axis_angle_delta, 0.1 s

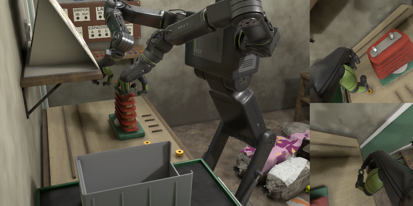R 463 -249 132, 0 -1 -100, 52 -85 1, 6, tips 17 32 106, 18 63 107, 6 44 65, -10 42 57, -22 41 52. L 489 22 176, 0 0 -100, -91 42 0, 23, tips 16 -21 107, 17 -73 107, 6 -43 74, -10 -40 66, -21 -39 59. Base. Camera 1092 956 630, -55 -73 -40, -80 61 -1

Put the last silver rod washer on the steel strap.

right position: -0.2 4.2 3.4; rotation: 0.01 0.01 1.00 2.7; gripper: 0.0; thumb: 0.0 0.3 -0.1; index: 0.0 -0.3 -0.1; middle: 0.0 0.0 0.0; ring: 0.0 0.0 0.0; little: 0.0 0.0 0.0
left position: 0.1 2.3 -2.5; rotation: 0.05 0.01 1.00 9.6; gripper: 2.3; thumb: 0.0 0.1 0.0; index: 0.1 0.0 0.0; middle: 0.0 0.0 0.0; ring: 0.0 0.0 0.0; little: 0.0 0.0 0.0
base: 0.0 0.0 0.0
